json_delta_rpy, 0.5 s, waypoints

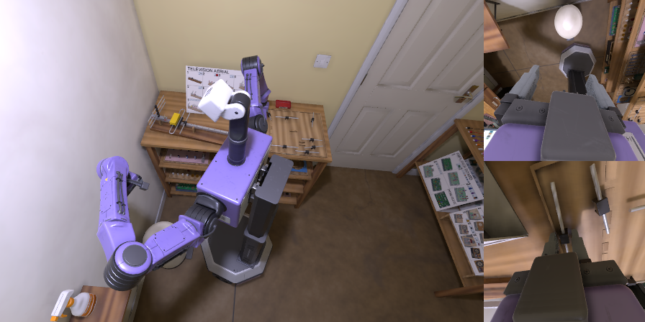R 166 -659 34, 0 0 -100, -96 -29 0, 29. L 379 251 323, 0 0 -100, 0 -100 0, 94. Base. Camera -140 479 1233, 18 -53 -83, -91 -41 6

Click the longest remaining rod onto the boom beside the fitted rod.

{"right": {"position": {"x": -0.2, "y": 0.1, "z": -1.4}, "rotation": {"roll": 0.0, "pitch": 0.0, "yaw": 0.5}, "grip": 0.00}, "left": {"position": {"x": 0.0, "y": 0.1, "z": -0.1}}}
